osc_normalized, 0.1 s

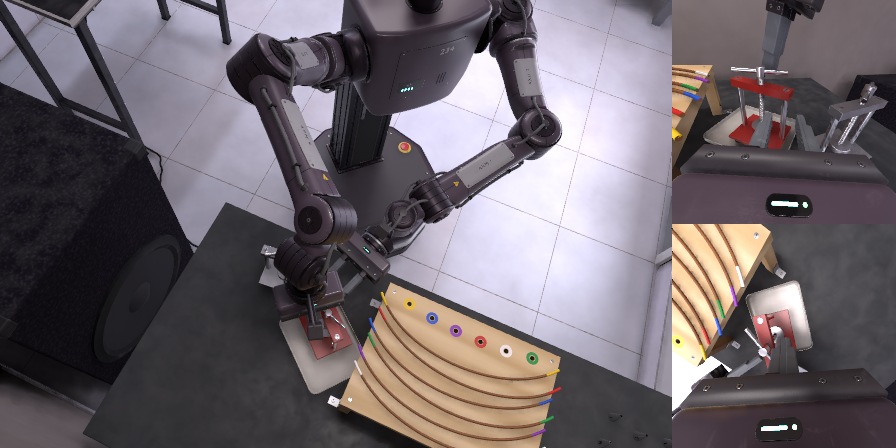R 581 -436 147, 20 5 -98, -8 -99 -7, 0. L 522 -378 90, 41 -89 -19, -91 -42 0, 33. Camera 800 -546 1074, -38 21 -90, 36 93 7

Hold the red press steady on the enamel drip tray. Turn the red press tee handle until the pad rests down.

[0.000, 0.000, 0.000, 0.000, 0.000, 0.000, 1.00, 0.000, 0.000, 0.000, 0.000, 0.000, 0.000, 0.40]
